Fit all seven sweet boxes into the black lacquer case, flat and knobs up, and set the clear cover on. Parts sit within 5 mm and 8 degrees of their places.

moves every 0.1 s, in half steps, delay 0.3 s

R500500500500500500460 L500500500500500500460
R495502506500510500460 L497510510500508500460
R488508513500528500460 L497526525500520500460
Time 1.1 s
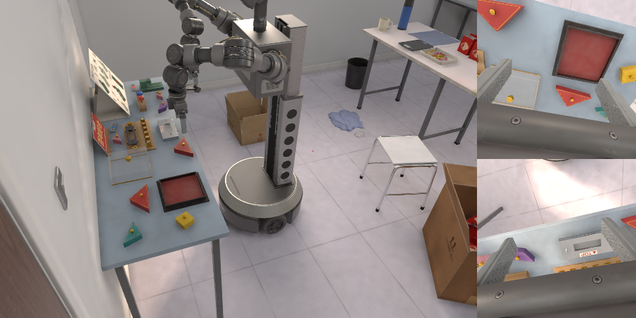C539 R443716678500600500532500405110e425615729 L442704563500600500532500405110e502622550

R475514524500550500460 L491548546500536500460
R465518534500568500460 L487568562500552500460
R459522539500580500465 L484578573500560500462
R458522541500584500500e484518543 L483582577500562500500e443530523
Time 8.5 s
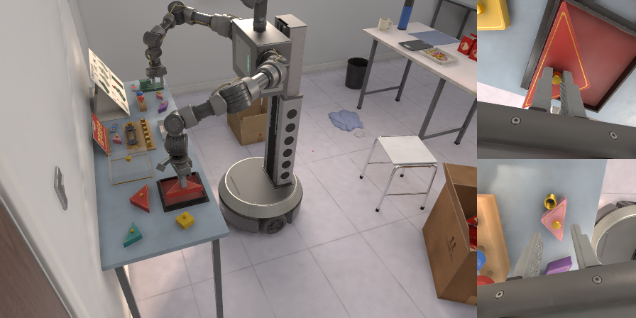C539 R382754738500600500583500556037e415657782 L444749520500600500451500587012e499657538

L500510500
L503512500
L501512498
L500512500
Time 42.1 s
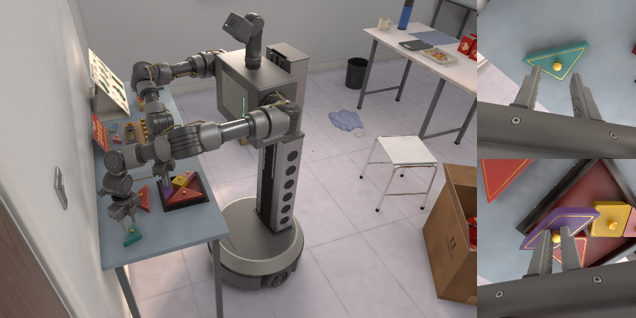C539 R427750523500600500520500598012e409657576 L401754471500600500555500583037e460663478

R500510500
R500512500
R500512500
R502512501
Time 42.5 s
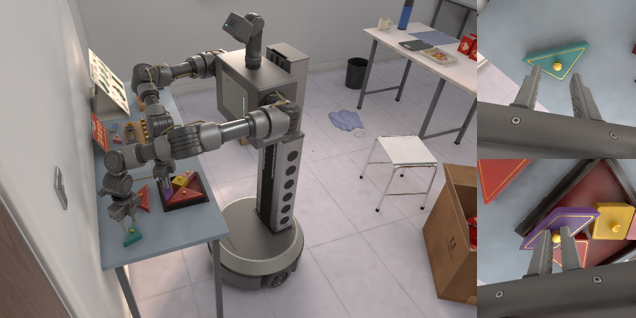C539 R427753523500600500520500598012e409659575 L401754471500600500555500583037e460663478

R502510501
R500510500
R500512500
R500512500e501502498
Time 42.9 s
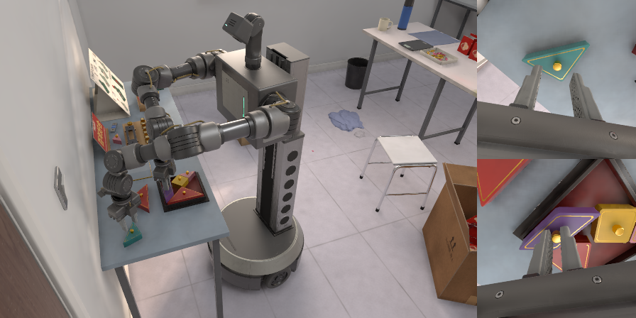C539 R427755523500600500520500598012e409660575 L401754471500600500555500583037e460663478

R500510500
R500510500
R500510500500502500500
R500512500
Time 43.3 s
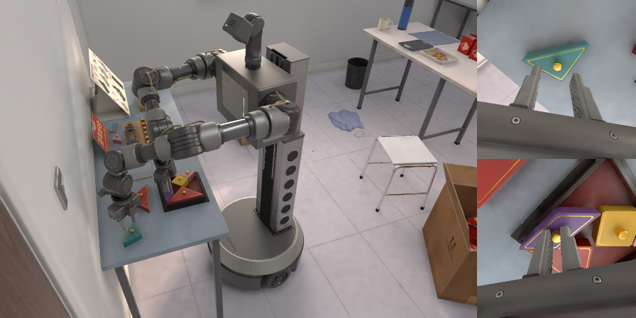C539 R427758523500600500520500598012e409662575 L401754471500600500555500583037e460663478

R500510500
R500508500
hold
hold
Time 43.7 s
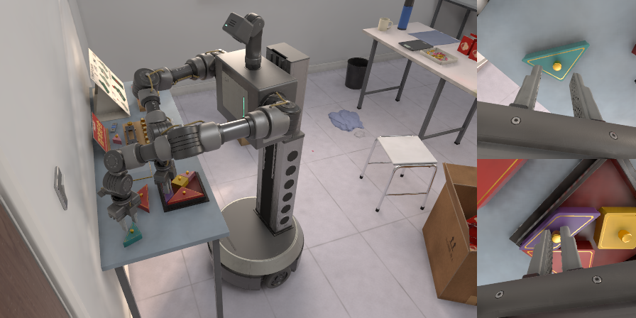C539 R427760523500600500521500598012e409663574 L401754471500600500555500583037e460663478

R500500503500500500512 L499502502
L500514500
R500500500 L500528500
L500534500
R500496500500500500513 L500534500
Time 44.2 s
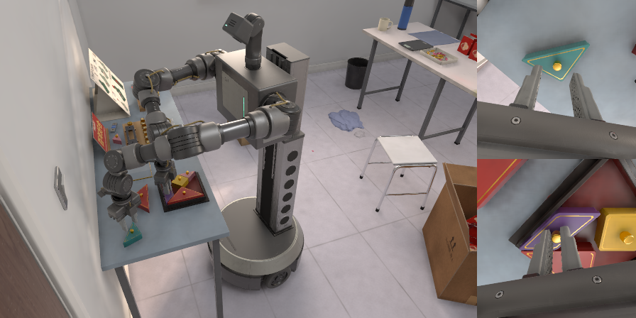C539 R427761523500600500521500598012e409664574 L401754471500600500555500583037e460663478

R499476502500508500500 L502528501
R495450506500518500500 L502520501500500500463
R480430527500536500500 L500512500
R459426552500552500500e463442557
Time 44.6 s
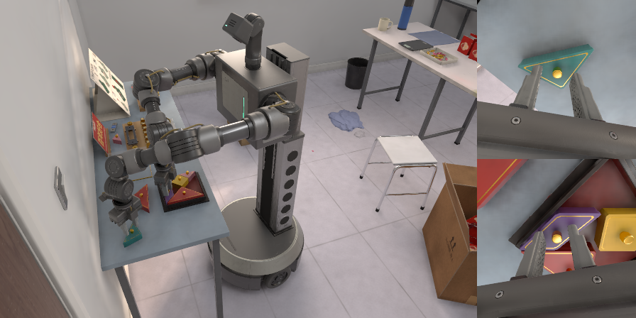C539 R427761523500600500521500598036e409664574 L401760471500600500555500583037e459667478

R441444573500562500500e454444576
R430470585500562500500e451468583
R428488591500562500500e447488595
R424496593500562500500
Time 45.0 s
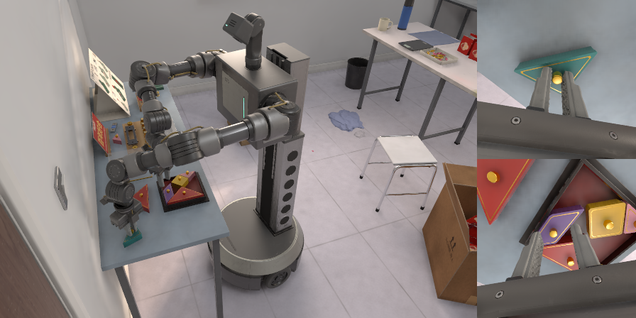C539 R423748528500600500543500590037e405656581 L401763471500600500555500583012e459670479

R425500592501562498500
R425500592503562500500e467486595 L500494500
R427500593502562501500e477482589 L500474500
R427498593502562501500e478490598 L502448504500496500500
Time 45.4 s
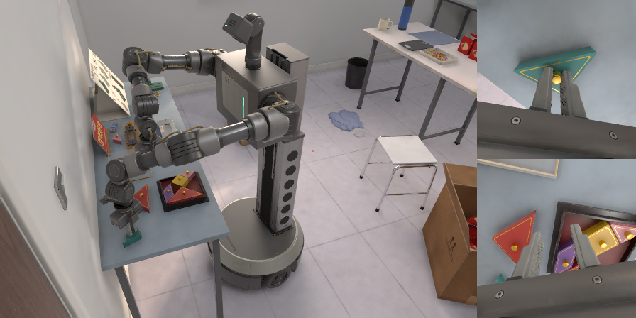C539 R409744546500600499578501563037e394651601 L401763471500600500555500583012e459670479

R426500594500564500500e481506597 L505426516500480500500
R424500593500562500500e485510598 L511418535501460498500
R424500593500562500500e491508593 L517432555501438498500
R427500593500562500500e496508586 L522456568501420498500
